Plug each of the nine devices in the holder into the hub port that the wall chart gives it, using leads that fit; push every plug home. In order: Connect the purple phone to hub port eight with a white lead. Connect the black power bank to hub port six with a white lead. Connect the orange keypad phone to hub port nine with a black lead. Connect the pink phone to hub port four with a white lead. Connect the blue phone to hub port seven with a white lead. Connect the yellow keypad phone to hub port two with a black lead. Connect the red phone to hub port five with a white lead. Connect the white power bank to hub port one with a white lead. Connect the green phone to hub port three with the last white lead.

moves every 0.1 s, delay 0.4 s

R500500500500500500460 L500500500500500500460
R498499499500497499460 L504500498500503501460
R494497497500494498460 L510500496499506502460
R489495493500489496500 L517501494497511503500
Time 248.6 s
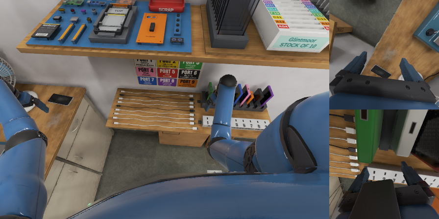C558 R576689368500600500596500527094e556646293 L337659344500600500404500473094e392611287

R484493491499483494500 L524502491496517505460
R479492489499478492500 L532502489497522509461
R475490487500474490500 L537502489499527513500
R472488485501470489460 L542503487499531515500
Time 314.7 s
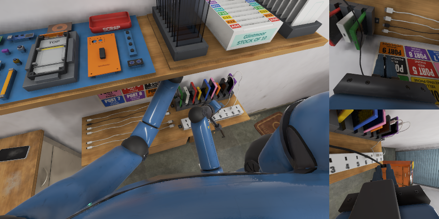C558 R576662355569551551546414523015e550651249 L502657383487587547404500473009e473627287

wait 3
B500498500
B499493500
B498486500
R503500500500501501500 B497479500
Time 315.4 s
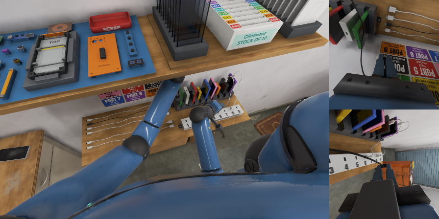C558 R576663355569551552546414522015e550651248 L503657383486587548404500473009e474627287

B497473500
B496467500
B495463500
B494459500
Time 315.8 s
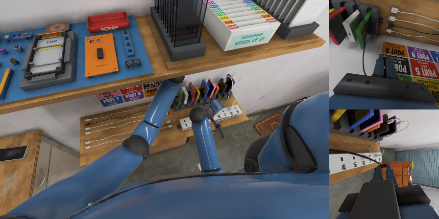C558 R577662355569550551546414522015e552651249 L503656384487587548404500473009e476627288

B494456500
B494453500
L501500500 B494451500
B494451500
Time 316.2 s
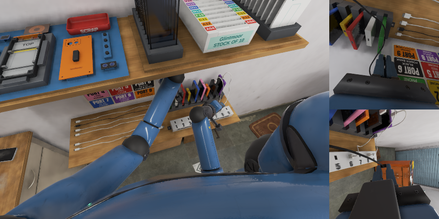C558 R576662355569551551547414522015e551651249 L503657383486587548404500473009e474627287

B494452500
B494455499
B494457499
B494460500
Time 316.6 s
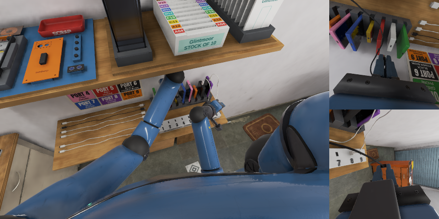C558 R576662355569551551547414522015e550651249 L503657383486587548404500473009e474627288

B495465501
B496470500
B497476500
B498482500
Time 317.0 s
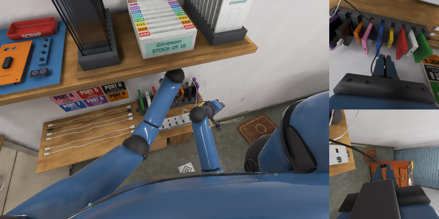C558 R576662355569551551547414522015e550651249 L502657383486587548404500473009e474627287

R497499500 B499489500
hold
hold
hold
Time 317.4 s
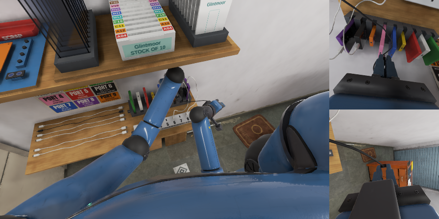C558 R576663355569551551547415522015e549651249 L502657383486587548404500473009e473627287

hold
hold
hold
hold
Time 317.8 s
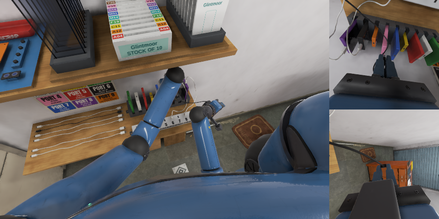C558 R576662355569551551547414522015e551651249 L503657384486587548404500473009e474627288

hold
hold
hold
L503499503
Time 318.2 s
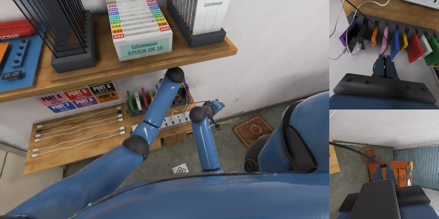C558 R576663355569551551547414522015e550651249 L502657383486587548404500473009e474627287

L508498508
L516497515
L521498520
L518509518
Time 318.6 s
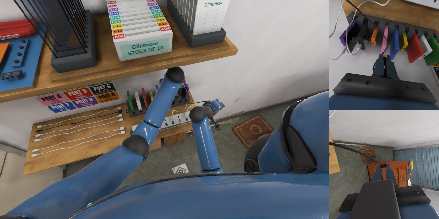C558 R576662355569551551547414522015e551651249 L503657384486587548404500473009e475626288

L512521513
L506528506
L502528501
L500521499
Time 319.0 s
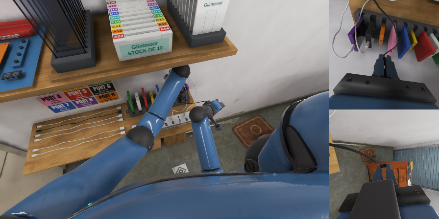C558 R576662355569551551547414522015e550651249 L510658391486587547404499472009e479617294

L499513499
L500507499
hold
L500500500
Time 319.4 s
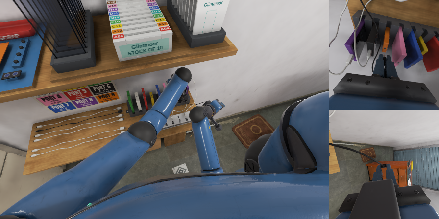C558 R576662355569551551547414522015e550651249 L512669393486587548404500473009e481615296

hold
hold
L500502500
L501505501
L501506501
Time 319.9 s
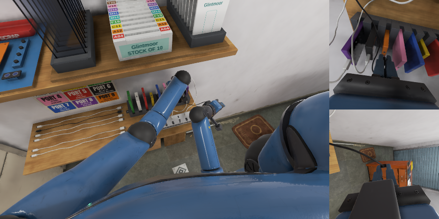C558 R576662355569551551547414522015e550651249 L512671393486587548404500473009e480615296

L501506500
L500507500
L500506500
L499508499
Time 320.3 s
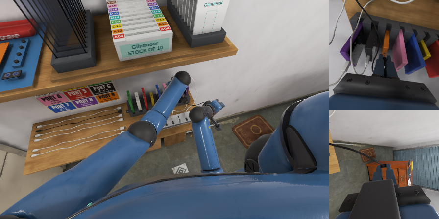C558 R576662355569551551547414522015e550651249 L512673393486587548404500472009e481614296

L499511500
L499512500
L499513500
L499513500
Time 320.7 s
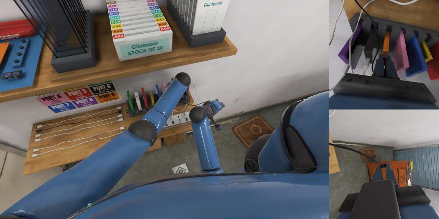C558 R576662355569551551547414522015e550651249 L513675394486586548404500473009e481614297

hold
hold
L499506500
L499503500498500500511
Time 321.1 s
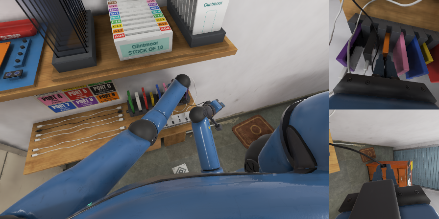C558 R576662356569551551547414522015e550651250 L513676394486586549404500472009e482613298

L499501500
L499500500
hold
hold
L500499500
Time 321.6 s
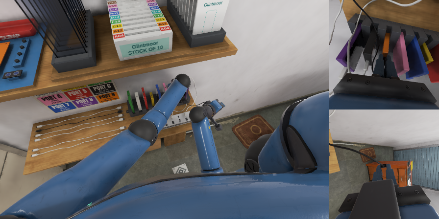C558 R576662355569551551547414522015e550651249 L513676394486587548404500472009e481613297

L501498500
L501495498
L501489496
L502482492
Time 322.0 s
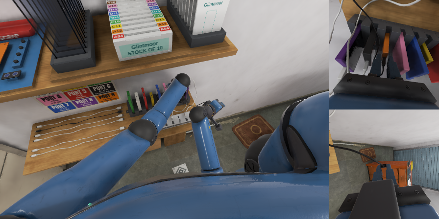C558 R576662355569551551547414522015e550651249 L512676393486587547404500472020e481613297

L503474488
R499499499501501501500 L501467482499502501500
R498499500502503502500 L497465477497505503500
R494500502504507504500 L482473468492513508500
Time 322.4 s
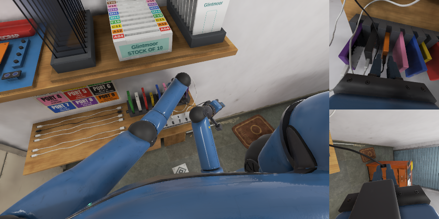C558 R576662355569551551547414522015e550651249 L513673392486587547404500472020e481616295

R490500503507511507500 L466484460486521513500
R487500503509514509500 L456493458483525516500
R486499504510515510500 L452498458484527517500
R486500503510516510500 L450501460488529517500
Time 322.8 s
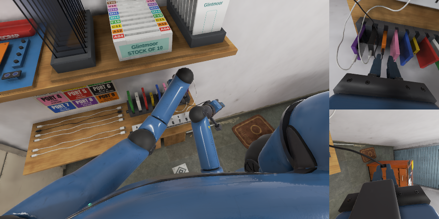C558 R575662355570551550550415518015e550651251 L512658383486588546402496479020e478624289

R485500503510516510500 L451502462493531517500
R484501503511518511500 L450502464495531519500
R483501504512520513500 L449503465495530522500
R480501505514522515500 L447506466492528524500
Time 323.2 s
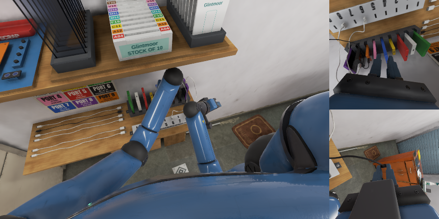C558 R570662357573555542562422494015e549652259 L493655365480592532406472521020e469635279

R477502506516524516500 L446507467489526525500
R475503508518526518500 L447509470486523524500
R473504509520526519500 L449511473483519522500
R473506509522525520500 L451512474481517520500
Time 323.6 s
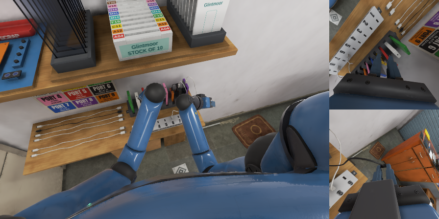C558 R562663359573561531569438461015e545651271 L470656349469588537438452562020e458646263

R474510509522524520500 L451512474480515519500
R477519506516524517500 L449513473477514517500
R481529504509521514500 L448514473474514515500
R489536502503513508500 L453513477479515513500
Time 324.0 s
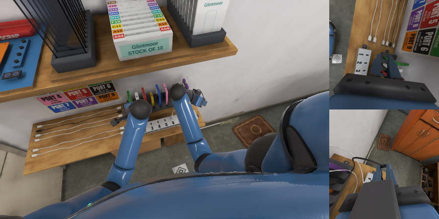C558 R551665362565573523557474422015e541650280 L447661336452582531480455587020e451650250

R497540500499506503500 L461510482487515511500
R500536499 L471507486492512509500
R501528499 L481504490495508506500
R501519499500500500500 L491502495497504503500
